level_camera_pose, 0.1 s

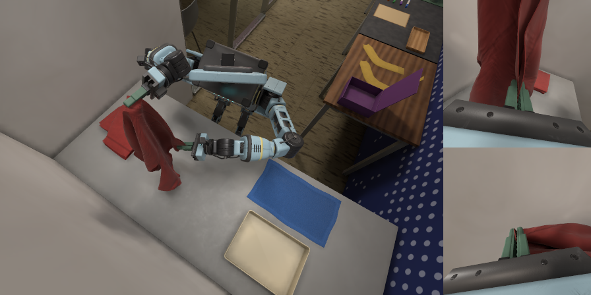R -258 495 374, -62 1 -78, -35 89 29, 3. L -152 802 381, -95 27 14, 17 6 98, 3. Base. Camera 1907, 3 90 43, 100 -4 0
R435624344438501422465589529003 L462701345405527514517506598003 B500500500

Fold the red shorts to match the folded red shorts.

R434624344437501422469591527003 L465698342406532510514511598001
